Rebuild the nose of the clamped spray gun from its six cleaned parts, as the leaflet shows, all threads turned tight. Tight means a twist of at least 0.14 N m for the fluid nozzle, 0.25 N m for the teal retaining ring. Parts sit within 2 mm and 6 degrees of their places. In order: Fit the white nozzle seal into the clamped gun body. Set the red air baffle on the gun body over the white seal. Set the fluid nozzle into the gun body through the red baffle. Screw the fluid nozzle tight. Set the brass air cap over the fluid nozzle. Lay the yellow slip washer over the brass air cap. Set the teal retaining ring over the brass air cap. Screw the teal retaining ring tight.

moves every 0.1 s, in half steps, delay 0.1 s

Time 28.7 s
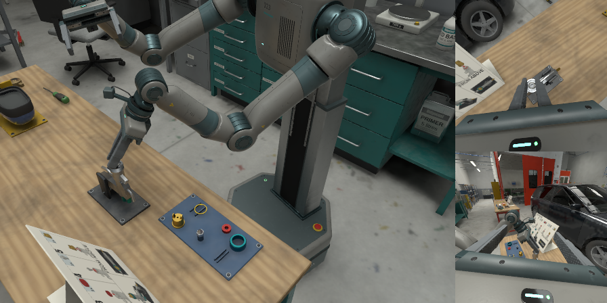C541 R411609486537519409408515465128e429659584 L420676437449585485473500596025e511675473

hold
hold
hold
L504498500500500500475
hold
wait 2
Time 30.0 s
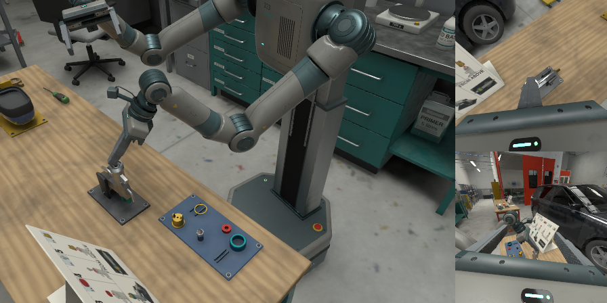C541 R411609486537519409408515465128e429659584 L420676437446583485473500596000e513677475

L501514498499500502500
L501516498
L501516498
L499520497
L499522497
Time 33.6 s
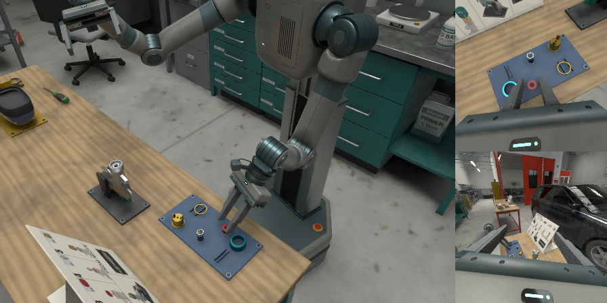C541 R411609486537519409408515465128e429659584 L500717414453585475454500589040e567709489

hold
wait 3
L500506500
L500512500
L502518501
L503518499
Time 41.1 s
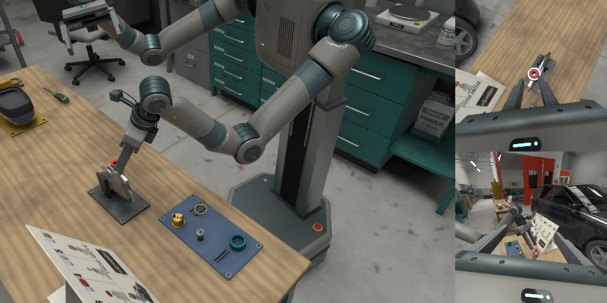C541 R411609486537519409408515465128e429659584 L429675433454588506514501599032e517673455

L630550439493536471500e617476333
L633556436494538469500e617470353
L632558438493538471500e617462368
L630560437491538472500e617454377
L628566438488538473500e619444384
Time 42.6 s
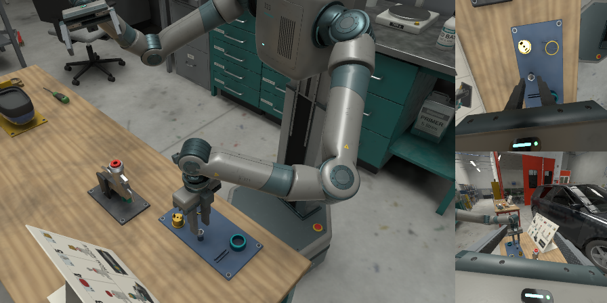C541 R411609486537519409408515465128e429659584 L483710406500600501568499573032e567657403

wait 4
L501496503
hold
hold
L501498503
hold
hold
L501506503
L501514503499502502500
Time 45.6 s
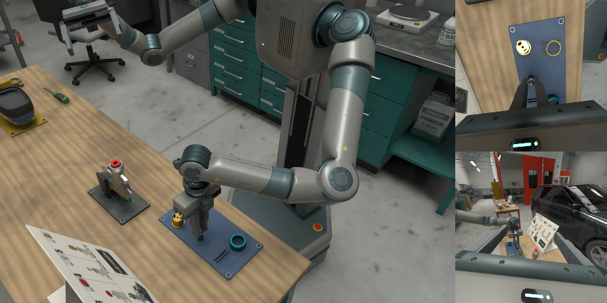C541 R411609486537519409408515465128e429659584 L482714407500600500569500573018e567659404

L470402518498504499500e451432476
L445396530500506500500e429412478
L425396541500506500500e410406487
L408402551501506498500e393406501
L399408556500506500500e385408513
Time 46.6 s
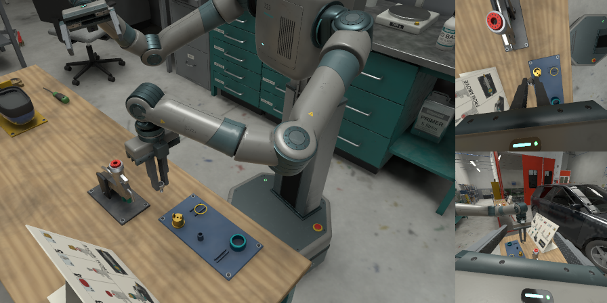C541 R411609486537519409408515465128e429659584 L454680421500600500573500568018e535630405

L382438564499506502500
L388446562499506502500
L398456558499506502500
L418472547
L439486534499504502500
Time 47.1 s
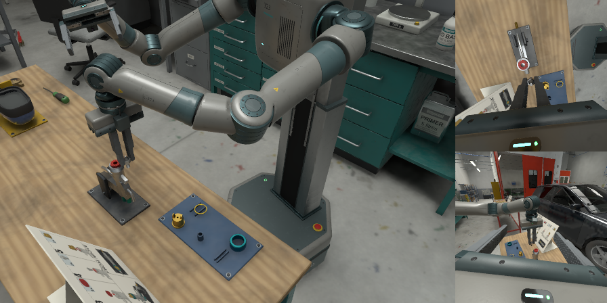C541 R411609486537519409408515465128e429659585 L430669433500600501576499565018e513620420

L463502519
L483512508
hold
L502508501
hold
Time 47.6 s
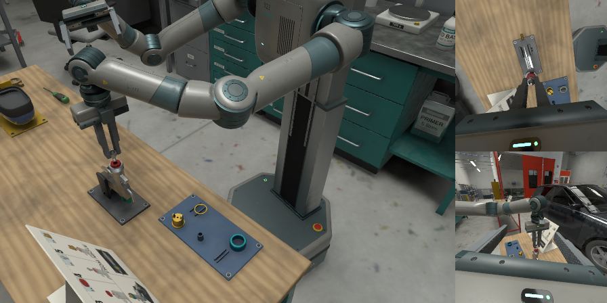C541 R411609486537519409408515465128e429659585 L422669438500600500577500564018e505618428

hold
hold
hold
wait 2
L505498498
L508498497
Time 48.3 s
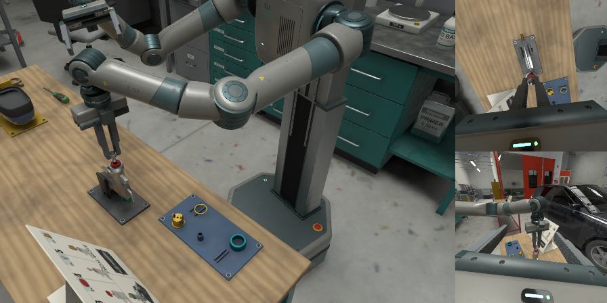C541 R411609486537519409408515465128e429659585 L422669438500600500577500564018e505618429

hold
hold
hold
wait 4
L502502501
L502510501
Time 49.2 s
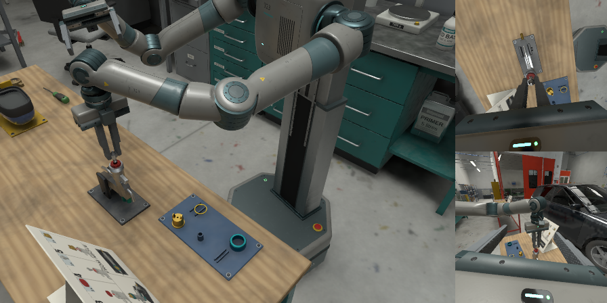C541 R411609486537519409408515465128e429659585 L422669438500600500577500564018e506618428

L502516501
L504518502e496504505
L504518500
L504516500
L504514500
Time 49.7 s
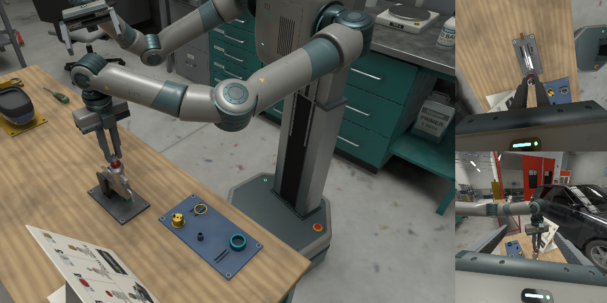C541 R411609486537519409408515465128e429659585 L422672438500600500577500564018e506619428

L504510500
L504506500
hold
hold
hold
L504500500500546500500
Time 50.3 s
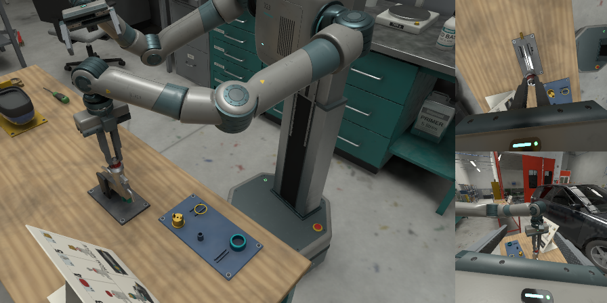C541 R411609486537519409408515465128e429659585 L422674438500600500577500564018e506620428

L504500500500592500500
L504500500500630500500
L504500500500644500500e497486501
L504500500500648500500
L504500500500650500500
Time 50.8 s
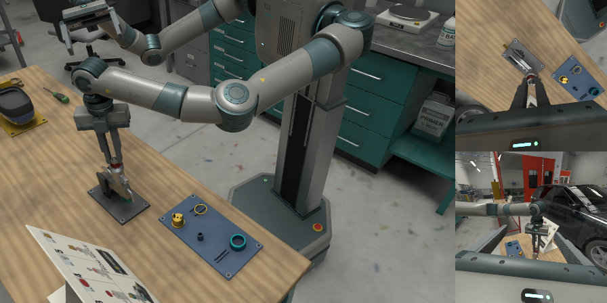C541 R411609486537519409408515465128e429659585 L422674438500600500600500502018e506619427

L504500500500652500500e497484501
L504500500500652500500
L504500500500652500500
L504500500500652500500
L504500500500652500500e497488503
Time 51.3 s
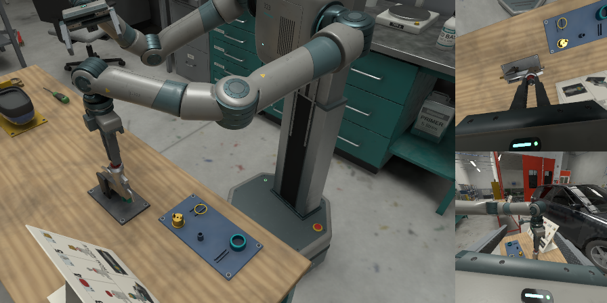C541 R411609486537519409408515465128e429659584 L422674438500600500554500416018e507616426

L504500500500652500500
L503500499500652500500
L503500499500652500500
L503500499500652500500e496488505
L503500499500652500500
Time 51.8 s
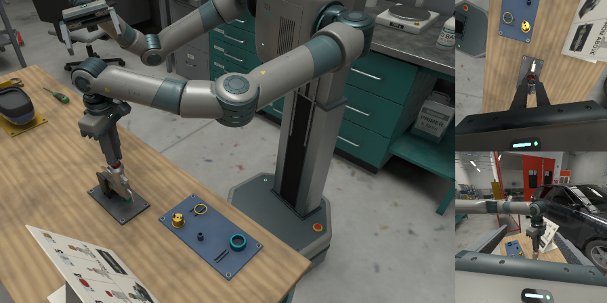C541 R411609486537519409408515465128e429659584 L422674437500600500455500411018e507614426

L503500499500652500500
L502500501500652500500
L502500501500652500500
L502500501500652500500e495494507
L502500501500652500500
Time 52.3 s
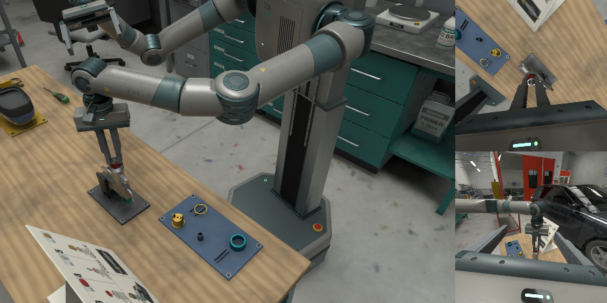C541 R411609486537519409408515465128e429659585 L422674437500600500400500493018e507612426

L502500501500652500500
L504500502500652500500
L504500502500652500500e497490503
L504500502500652500500
L504500502500644500500
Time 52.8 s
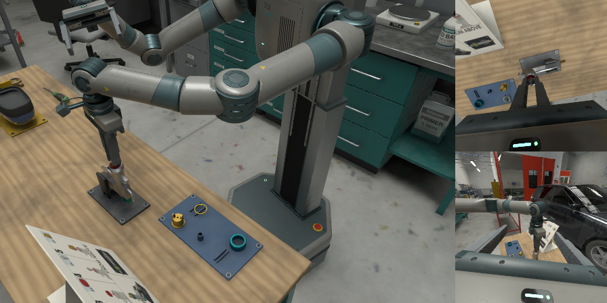C541 R411609486537519409408515465128e429659585 L422674437500600500442500582018e507611426

L504500502500606500500
hold
hold
L504500500500508500500
hold
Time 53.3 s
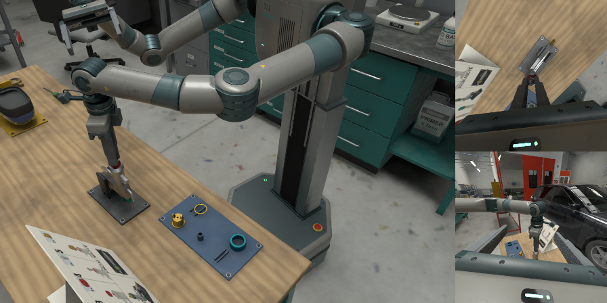C541 R411609486537519409408515465128e428659584 L422674437500600500495500600018e507610425

hold
hold
L504500500500498500512
hold
hold
L503498499500500500500
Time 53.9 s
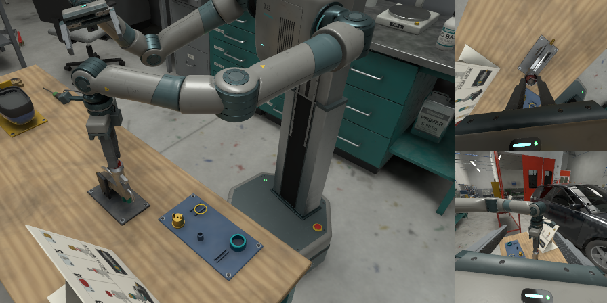C541 R411609486537519409408515465128e429659584 L422675438500600500496500600030e507610425

L504498502500492500500
L504498502500456500500
L504498502500412500500
L504498500500378500500e494506508
L504498500500360500500
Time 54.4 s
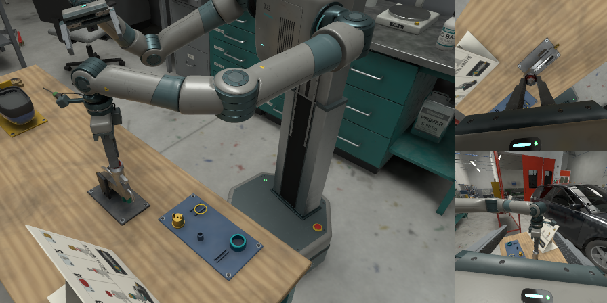C541 R411609486537519409408515465128e429659584 L422675438500600500469500595030e507611426

L503496499499354502500
L504496500499352502500e496502505
L504498500500352500500
L504498500500352500500
L504498500500352500500
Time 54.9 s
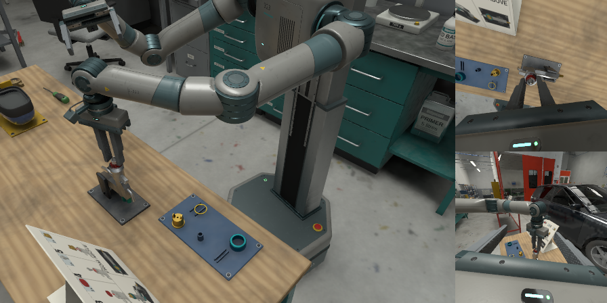C541 R411609486537519409408515465128e429659585 L422675438500600500404500527030e507611425

L504498500500352500500
L504498500500352500500e492506509
L503498499500352500500
L504498500500352500500
L504498500500352500500
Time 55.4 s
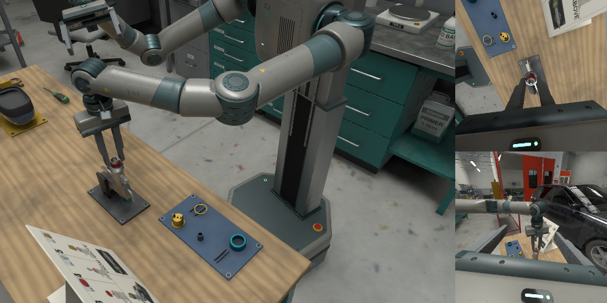C541 R411609486537519409408515465128e429659585 L422675437500600500426500433030e507613426

L504498502500352500500
L504496500500352500500e494508508
L504498502500352500500
L504498502500352500500
L504498500500352500500e494508508
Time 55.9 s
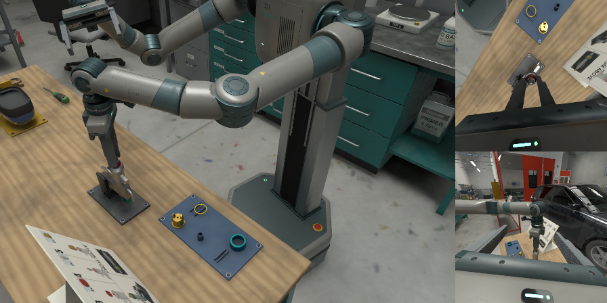C541 R411609486537519409408515465128e429659585 L422675438500600500517500401030e507615426

L504498500500352500500
L504496500500352500500
L504498500500352500500
L503498499499352502500e494512508
L502498501499352502500
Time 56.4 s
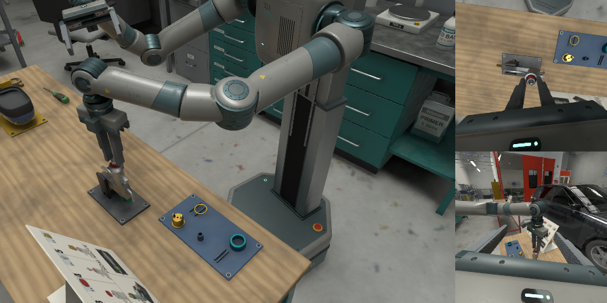C541 R411609486537519409408515465128e429659585 L422674437500600500592500462030e506617427

L504498500500352500500
L504496500500358500500
L504498500500396500500e494504508
hold
L504498500500476500500
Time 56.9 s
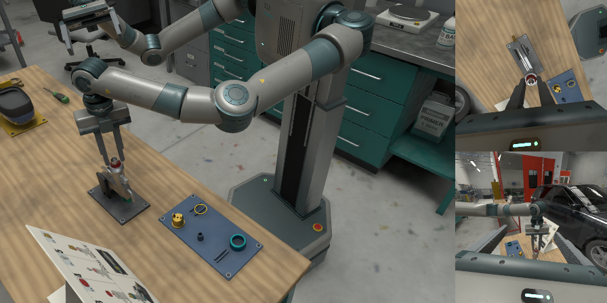C541 R411609486537519409408515465128e429659585 L422674438500600500587500548030e506620428

hold
hold
L503498499500500500483
hold
hold
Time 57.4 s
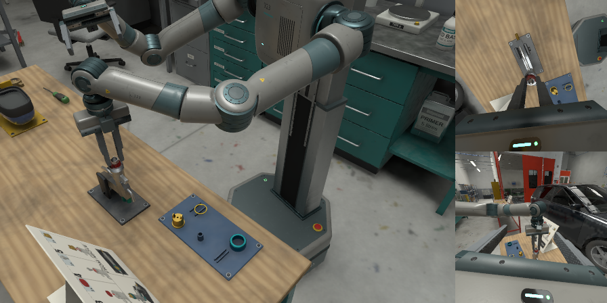C541 R411609486537519409408515465128e429659585 L422674437500600500584500554018e506619428

hold
L504498502499508502500
L504498502499544502500
L504498502500588500500
L504498502500624500500
L504498502500640500500
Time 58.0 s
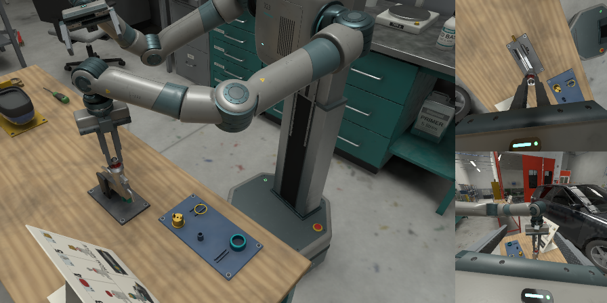C541 R411609486537519409408515465128e429659585 L422674437500600500593500537018e506619427

L504498502500646500500
L504498502500648500500e497486501
L504498500500648500500
L504498500500650500500
L504498500501650498500
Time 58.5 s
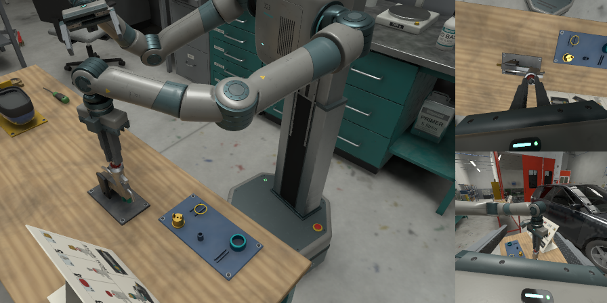C541 R411609486537519409408515465128e429659585 L422675437500600500583500444018e507617427

L504498500501650498500e493482506
L504498500500648500500
L504498502500648500500
L504498500500648500500
L504498500500648500500
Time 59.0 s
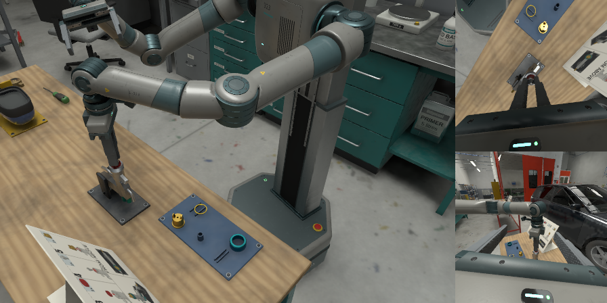C541 R411609486537519409408515465128e429659585 L422675437500600500497500400018e507614426

L504498500500650500500
L504498500500650500500e494488504
L504498500500650500500
L504498500500648500500
L504498500500648500500
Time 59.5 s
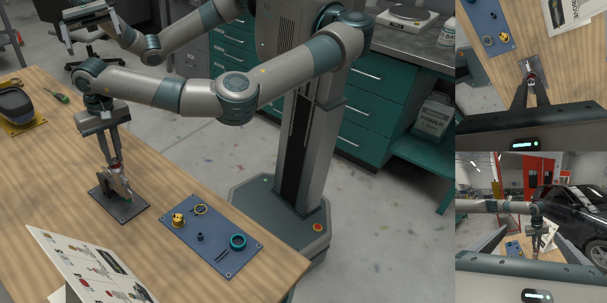C541 R411609486537519409408515465128e429659584 L422675437500600500413500450018e507613426

L504498500500648500500
L504498500500650500500e496488505
L504498500500650500500
L504498500500650500500
L504498500500648500500
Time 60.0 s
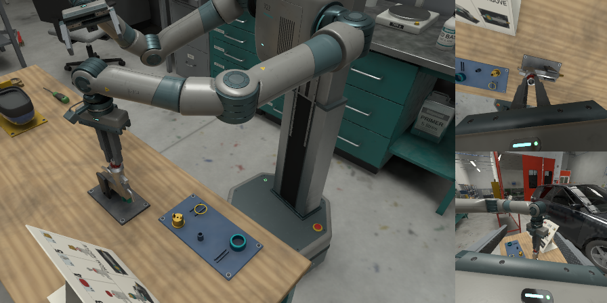C541 R411609486537519409408515465128e429659585 L422675438500600500412500547018e507611425

L504498500500648500500
L504498500500642500500
L504498500500604500500
L504498500500560500500
hold
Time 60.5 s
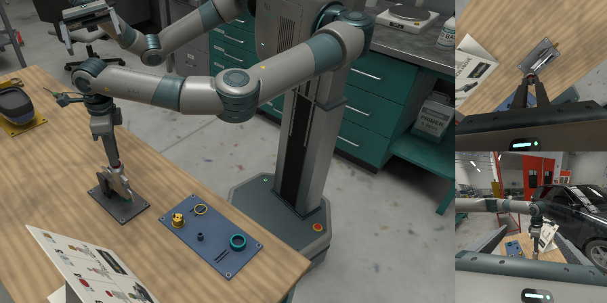C541 R411609486537519409408515465128e429659585 L422675437500600500487500599018e507611425

hold
hold
hold
L504498500500500500512
hold
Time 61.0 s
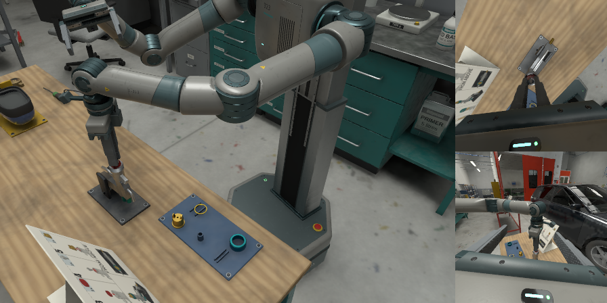C541 R411609486537519409408515465128e429659585 L422675437500600500498500600018e507611425

hold
hold
L502498501500494500500
L502498501500456500500e494498508
L502498501500412500500
L504496500499376502500
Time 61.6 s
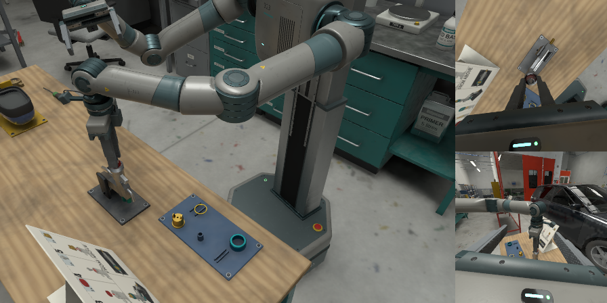C541 R411609486537519409408515465128e429659585 L422675438500600500493500600030e507611425

L504498500500360500500
L504498500500356500500e495502507
L504498500500354500500
L504498500498352499500
L504496500500352500500
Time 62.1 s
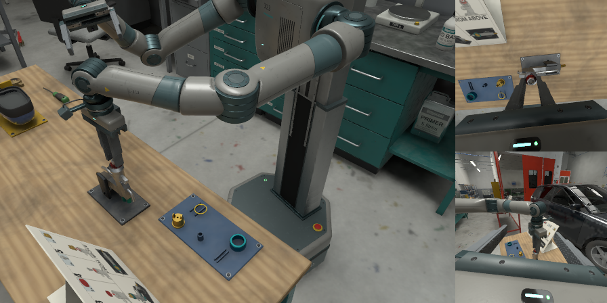C541 R411609486537519409408515465128e429659584 L422675437500600500418500557030e507611425

L504498500500352500500
L504498500500352500500
L504498500500352500500e494506508
L502498501500352500500
L503498499500352500500
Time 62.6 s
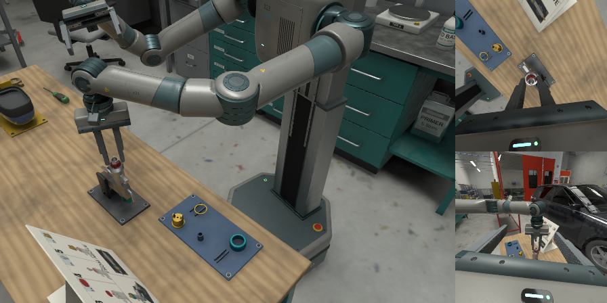C541 R411609486537519409408515465128e428659584 L422675438500600500408500461030e507613426

L504500500500352500500
L504498500500352500500e494510508
L504498500500352500500
L504498500500352500500
L504498502500352500500e494506508
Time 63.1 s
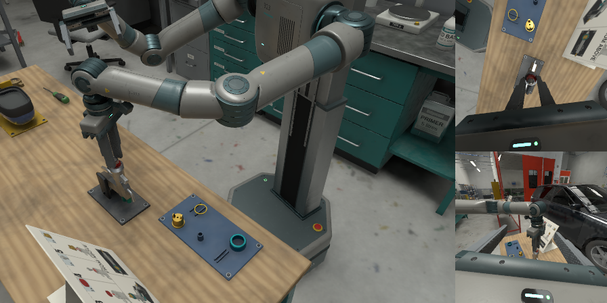C541 R411609486537519409408515465128e429659585 L422675437500600500484500401030e507614426

L504498502500352500500
L502498501500352500500
L503498499500352500500
L504498500500352500500
L504498500500352500500e494508508
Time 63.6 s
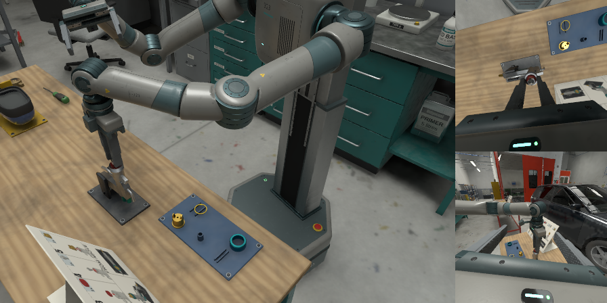C541 R411609486537519409408515465128e429659585 L422675438500600500575500434030e507616427

L504498502500352500500
L504498502500352500500
L504498502500358500500
L504498500499396502500
L504498500499440502500
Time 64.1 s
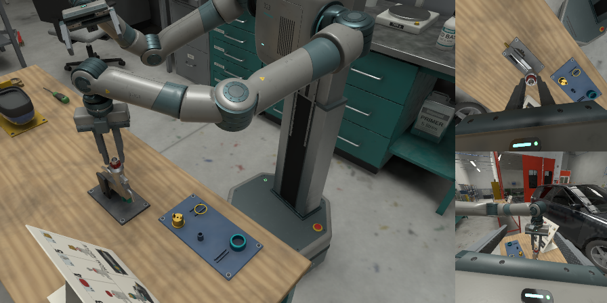C541 R411609486537519409408515465128e429659585 L422675438500600500596500527030e506619427

hold
L503498499500492500500
hold
L503498499500500500483
hold
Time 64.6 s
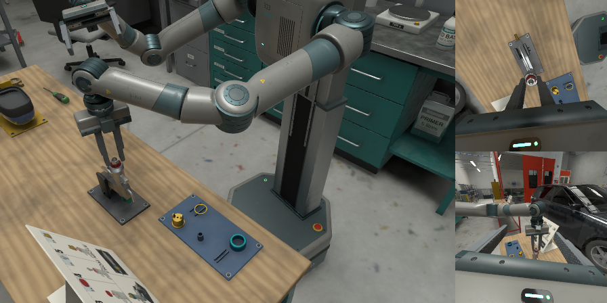C541 R411609486537519409408515465128e429659585 L422675438500600500586500552030e506620428

hold
hold
L504498500500508500500
L504498500500544500500
L504498500500588500500
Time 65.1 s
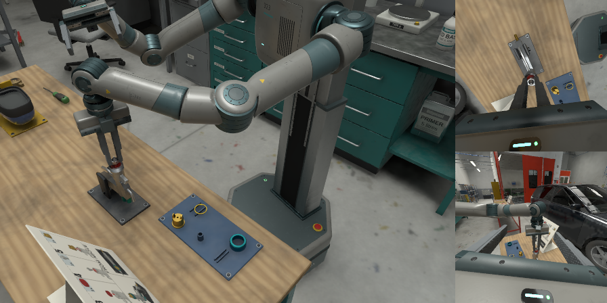C541 R411609486537519409408515465128e429659585 L422675438500600500587500550018e506620428

L504498500500622500500e497486501
L504498500500640500500
L504498500500646500500
L504498500500648500500
L503498499500648500500e497484503
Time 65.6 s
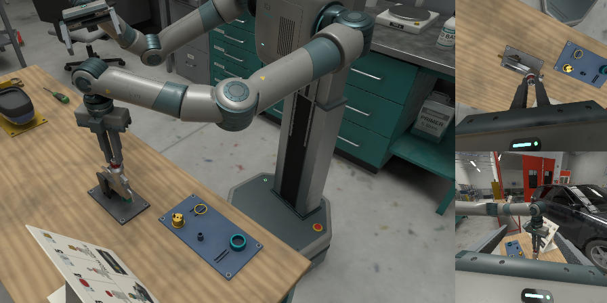C541 R411609486537519409408515465128e429659585 L422675438500600500595500469018e507618427

L503498499500648500500
L503498499500648500500
L503498499500648500500
L503498499500648500500e494484504
L503498499500648500500
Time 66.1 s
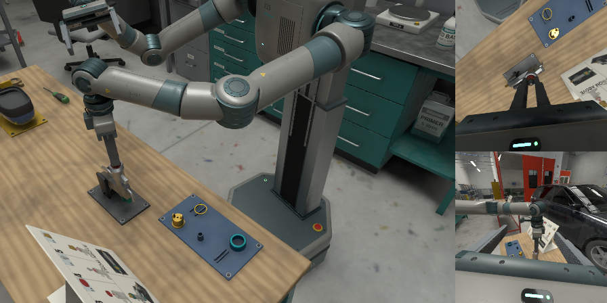C541 R411609486537519409408515465128e429659584 L422675438500600500525500403018e507616426

L503498499500648500500
L502498501500648500500
L502498501500648500500
L502498501500650500500
L504498502500650500500e496492505
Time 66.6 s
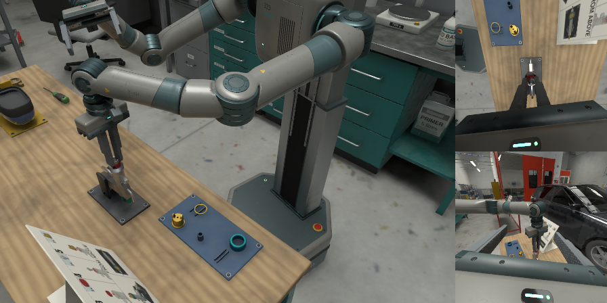C541 R411609486537519409408515465128e429659584 L422675437500600500432500427018e507614426

L504498502500650500500
L504498502500648500500
L504498502500648500500
L504498502500648500500e496492505
L504498502500648500500
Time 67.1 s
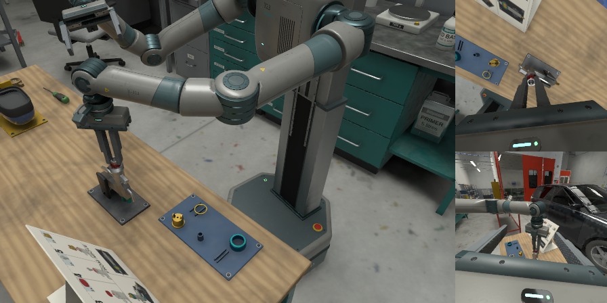C541 R411609486537519409408515465128e429659585 L422675437500600500402500519018e507612426

L504498502500648500500
L504498502500648500500
L504498502500648500500e496492505
L504498502500642500500
L504498500500604500500
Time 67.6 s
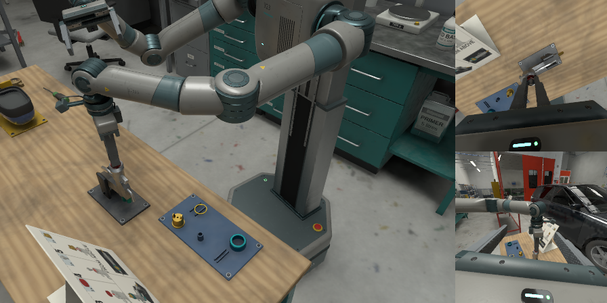C541 R411609486537519409408515465128e429659585 L422675437500600500464500593018e507611425

L504498500500560500500
hold
hold
hold
hold
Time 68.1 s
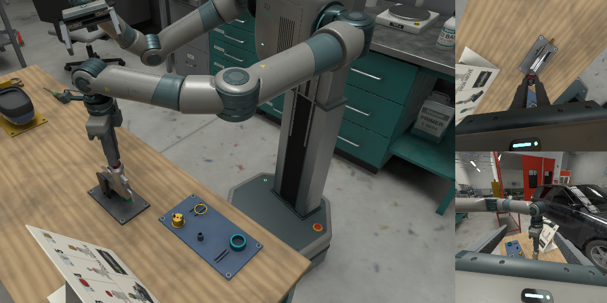C541 R411609486537519409408515465128e429659585 L422675437500600500499500600018e507610425

L504498500500500500512
hold
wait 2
L504498500500494500500
L504498500500456500500
L504498500500412500500
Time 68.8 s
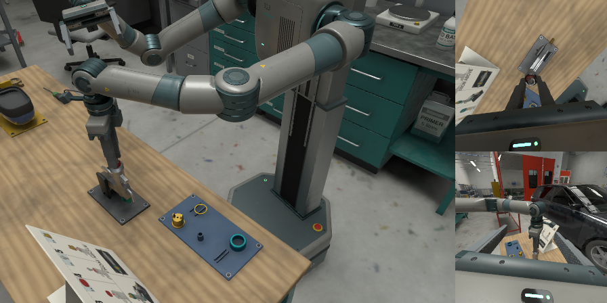C541 R411609486537519409408515465128e429659585 L422675437500600500497500600030e507610425

L504498502500376500500
L504498502500360500500e494502508
L504498502500356500500
L503496499499354502500
L503496499500352500500
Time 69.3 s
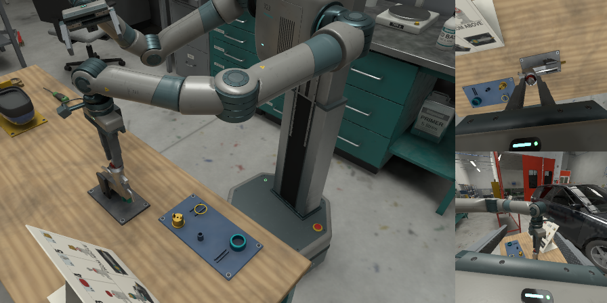C541 R411609486537519409408515465128e429659584 L422675438500600500424500565030e507611425

L504498500500352500500
L504498500500352500500
L504498500500352500500e494508508
L504498500500352500500
L504498500500352500500
